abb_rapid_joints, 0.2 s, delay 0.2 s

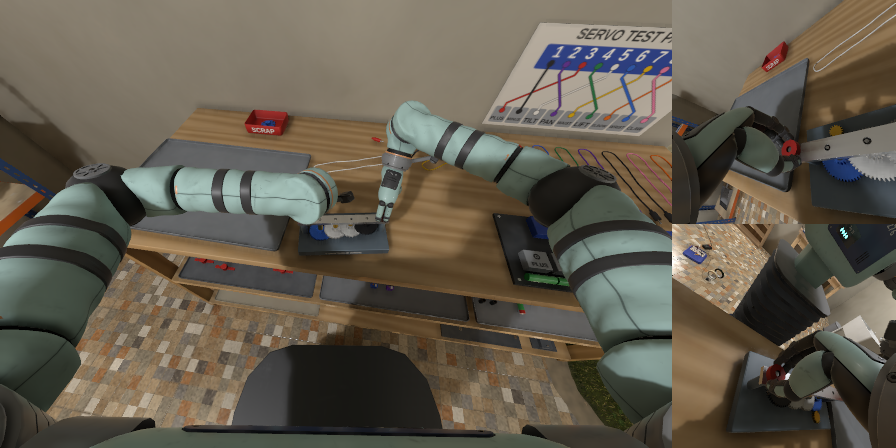R joints 78 39 -66 71 156 -122 -65, 478 -115 102, 0 -1 -100, -91 41 0, 18, tips 13 23 104, 20 54 106, 5 53 105. L joints 78 39 -75 115 97 -138 172, 468 91 102, 0 0 -100, -83 -55 0, 18, tips 13 -25 104, 20 -56 105, 5 -56 105. Torso joints 235. Base. Head 1 48. Camera 142 1 548, 56 1 -83, 1 -100 0
T_ROB_R: MoveAbsJ [78.2,38.7,-66.2,71.3,156.1,-121.9,-64.7], vmax, fine, tool0;
T_ROB_R: g_MoveTo 17.9;
T_ROB_R: Set_thumb [13.1,23.4,104.3];
T_ROB_R: Set_index [19.9,54.5,105.7];
T_ROB_R: Set_middle [5.0,53.3,105.3];
T_ROB_L: MoveAbsJ [78.3,39.0,-74.6,114.5,97.0,-137.6,172.4], vmax, fine, tool0;
T_ROB_L: g_MoveTo 18.4;
T_ROB_L: Set_thumb [13.1,-24.6,104.4];
T_ROB_L: Set_index [20.2,-55.6,105.3];
T_ROB_L: Set_middle [4.7,-55.6,105.2];
Set_torso [235.1];
Set_base [0.0,0.0,0.0];
Set_head [0.8,48.0];

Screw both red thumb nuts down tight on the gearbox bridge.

T_ROB_R: MoveAbsJ [69.4,50.4,-60.1,88.3,136.6,-87.8,-42.5], vmax, fine, tool0;
T_ROB_R: g_MoveTo 2.9;
T_ROB_R: Set_thumb [15.0,41.3,98.4];
T_ROB_R: Set_index [18.2,43.6,102.5];
T_ROB_R: Set_middle [4.8,44.6,102.1];
T_ROB_L: MoveAbsJ [64.2,49.4,-62.3,122.8,68.0,-100.5,105.3], vmax, fine, tool0;
T_ROB_L: g_MoveTo 3.0;
T_ROB_L: Set_thumb [14.1,-42.6,98.5];
T_ROB_L: Set_index [18.7,-45.2,102.5];
T_ROB_L: Set_middle [4.7,-47.5,102.3];
Set_torso [236.1];
Set_base [-0.1,-0.1,0.0];
